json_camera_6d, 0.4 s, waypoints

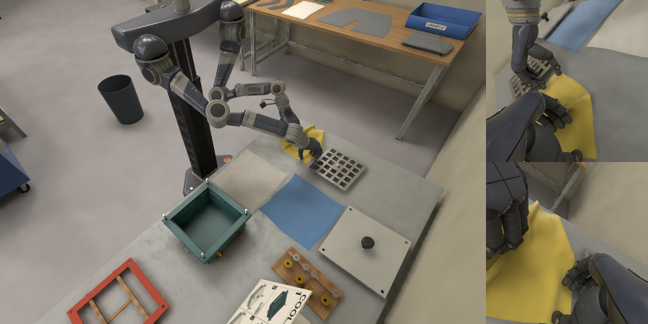R 298 -32 1180, 6 64 76, 87 -40 28, 39, tips 15 20 124, 21 74 125, 4 74 125, -13 75 122, -28 77 109. L 218 -135 1273, 6 65 76, -48 -65 59, 40, tips 15 -19 125, 21 -74 125, 4 -74 125, -13 -75 122, -28 -77 109. Base. Camera 916, -5 -65 -76
{"right": {"position": [0.298, -0.032, 1.180], "rotation": [-0.488, -0.649, 0.584, 0.871, -0.405, 0.279], "gripper": 0.039, "thumb": [0.015, 0.020, 0.124], "index": [0.021, 0.074, 0.125], "middle": [0.004, 0.074, 0.125], "ring": [-0.013, 0.075, 0.122], "little": [-0.028, 0.077, 0.109]}, "left": {"position": [0.218, -0.135, 1.273], "rotation": [-0.874, 0.401, -0.276, -0.483, -0.649, 0.587], "gripper": 0.040, "thumb": [0.015, -0.019, 0.125], "index": [0.021, -0.074, 0.125], "middle": [0.004, -0.074, 0.125], "ring": [-0.013, -0.075, 0.122], "little": [-0.028, -0.077, 0.109]}, "base": [0.000, 0.000, 0.000]}

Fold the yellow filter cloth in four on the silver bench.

{"right": {"position": [0.298, -0.027, 1.189], "rotation": [-0.488, -0.649, 0.584, 0.871, -0.405, 0.278], "gripper": 0.039, "thumb": [0.015, 0.020, 0.124], "index": [0.021, 0.074, 0.125], "middle": [0.004, 0.074, 0.125], "ring": [-0.013, 0.075, 0.122], "little": [-0.028, 0.076, 0.109]}, "left": {"position": [0.218, -0.125, 1.284], "rotation": [-0.874, 0.396, -0.281, -0.483, -0.650, 0.586], "gripper": 0.040, "thumb": [0.015, -0.020, 0.124], "index": [0.021, -0.075, 0.125], "middle": [0.004, -0.074, 0.125], "ring": [-0.013, -0.075, 0.122], "little": [-0.028, -0.076, 0.109]}, "base": [0.000, 0.000, 0.000]}
